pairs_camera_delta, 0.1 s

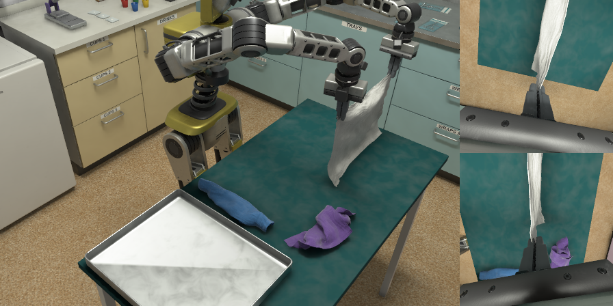R 332 -113 1352, 4 75 66, 88 28 -37, 2. L 557 -274 1562, -5 82 57, -76 -40 50, 2. Base. Camera 1003, 1 -79 -62

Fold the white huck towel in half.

R: position x=-12 y=+2 z=+14 rotation rx=+0.0 ry=-1.6 rz=-1.2 grip=+1 | L: position x=-12 y=+2 z=+14 rotation rx=+0.0 ry=-0.1 rz=+0.1 grip=+1 | base forward=+0 left=+0 turn_left=+0.0
